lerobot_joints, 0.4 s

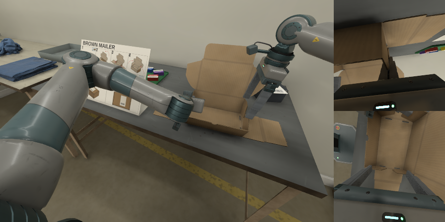R joints 102 27 -86 85 -77 95 -32, 658 -114 111, 0 12 -99, 100 1 0, 127. L joints 97 32 -106 127 -157 89 -76, 693 114 66, 90 1 -43, -1 100 0, 2. Torso joints 502. Base. Head 20 39. Camera 134 30 438, 73 27 -63, 35 -94 0
{"right_j1.pos": 102.0, "right_j2.pos": 27.5, "right_j3.pos": -85.6, "right_j4.pos": 84.6, "right_j5.pos": -76.7, "right_j6.pos": 95.1, "right_j7.pos": -31.8, "right_grip.pos": 100, "left_j1.pos": 97.1, "left_j2.pos": 32.0, "left_j3.pos": -105.7, "left_j4.pos": 126.7, "left_j5.pos": -156.8, "left_j6.pos": 88.8, "left_j7.pos": -76.2, "left_grip.pos": 1, "t1.pos": 501.7, "forward.pos": 0.0, "left.pos": 0.0, "turn_left.pos": 0.0, "pan.pos": 20.5, "tilt.pos": 39.0}

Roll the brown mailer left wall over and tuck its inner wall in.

{"right_j1.pos": 100.4, "right_j2.pos": 28.2, "right_j3.pos": -86.1, "right_j4.pos": 85.8, "right_j5.pos": -78.0, "right_j6.pos": 93.9, "right_j7.pos": -31.8, "right_grip.pos": 95, "left_j1.pos": 96.8, "left_j2.pos": 32.1, "left_j3.pos": -105.6, "left_j4.pos": 126.3, "left_j5.pos": -155.4, "left_j6.pos": 87.5, "left_j7.pos": -76.5, "left_grip.pos": 0, "t1.pos": 501.2, "forward.pos": 0.1, "left.pos": 0.0, "turn_left.pos": 0.0, "pan.pos": 20.4, "tilt.pos": 39.0}
